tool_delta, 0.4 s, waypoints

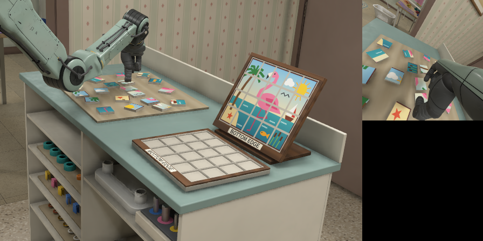R -159 546 1859, 0 100 -1, -10 1 100, 32, tips 21 21 131, 21 91 133, 8 53 90, -13 48 80. Base. Camera 611, 2 35 94, 100 -7 0

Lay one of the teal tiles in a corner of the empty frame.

R566593516498500449500t500501500i500500500m500500500r500500500
